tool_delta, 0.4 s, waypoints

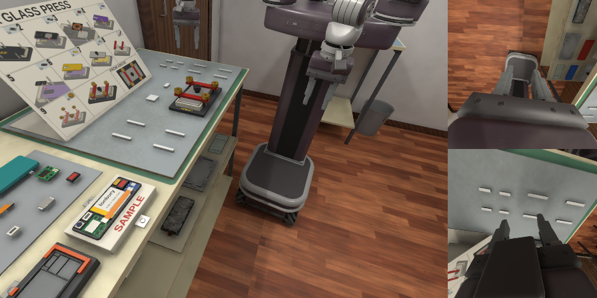R -127 302 933, -1 100 -1, 100 1 7, 60. L 273 306 541, 0 100 1, -90 -1 44, 40. Base. Camera 1253, 4 68 73, 100 -6 0

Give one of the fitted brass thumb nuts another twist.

R506500500500501500500 L500500500 B500500500
